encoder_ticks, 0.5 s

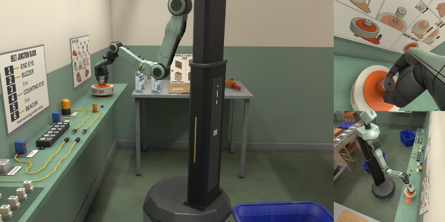R joints -12 12 108 -6 -83 10, 632 114 108, 0 1 -100, 100 1 0, 18, tips 12 29 148, 22 80 150, 8 53 82, -13 48 73. Torso joints 726. Base. Camera -999 1673 533, 55 -79 -28, -82 -57 1
1912,2187,3272,1976,1099,2166,18,12,29,148,22,80,150,8,53,82,-13,48,73,726,0,0,2048

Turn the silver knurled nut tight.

1818,2225,3220,1727,988,2554,3,26,50,143,24,58,143,8,53,77,-13,50,68,726,0,0,2048
